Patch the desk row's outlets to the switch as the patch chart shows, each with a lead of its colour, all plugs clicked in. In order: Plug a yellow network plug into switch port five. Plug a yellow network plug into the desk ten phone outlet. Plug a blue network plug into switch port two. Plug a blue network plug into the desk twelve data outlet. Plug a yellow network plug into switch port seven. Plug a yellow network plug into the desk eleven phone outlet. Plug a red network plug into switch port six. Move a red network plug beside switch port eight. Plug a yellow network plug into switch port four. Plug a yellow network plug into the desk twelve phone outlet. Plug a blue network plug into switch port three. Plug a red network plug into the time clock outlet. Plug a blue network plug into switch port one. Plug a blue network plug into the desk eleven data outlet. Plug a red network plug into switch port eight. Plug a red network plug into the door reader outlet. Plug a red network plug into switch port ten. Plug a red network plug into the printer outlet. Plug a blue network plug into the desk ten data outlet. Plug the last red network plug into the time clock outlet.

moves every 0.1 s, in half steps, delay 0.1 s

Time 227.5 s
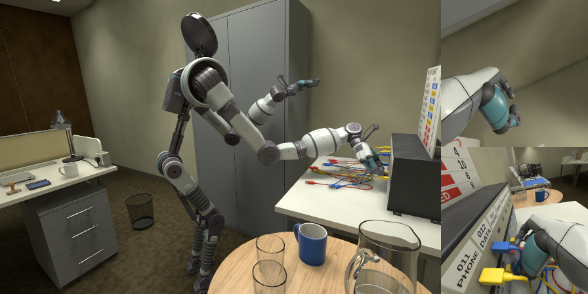C515 R674605478547575453428502431000t520544632i528572637m509556578e558585530 L648497587579483442441500419007t524461633i526422635m509446593e517582643

hold
hold
hold
hold
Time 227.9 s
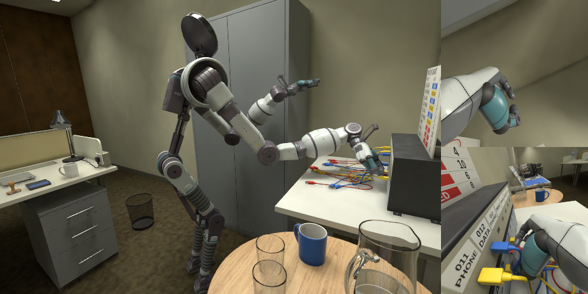C515 R674605478548575454428503431000t521544632i528572637m509556578e557586530 L648497587579483442441500419007t524461633i526422635m509446593e517582643

hold
R504502498500500503500
R504504498502500504500
R504506498504500505500
R504508498505500506500
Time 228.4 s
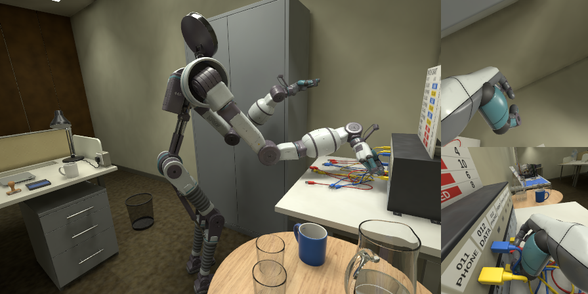C515 R674605478546576454428503431000t521544632i528572637m509556578e558585530 L648497587579483442441500419007t524461633i526422635m509446593e517582643

R505508496
R509508494
R509508494500502503500
hold
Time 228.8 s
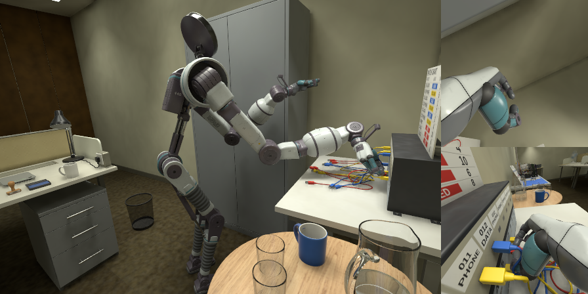C515 R674605478545577455428502431000t521544632i528572637m509556578e559584530 L647497587579483442441500419007t524461633i526422635m509446593e517582643

hold
hold
R508512496500500500500
R508514496500500497500
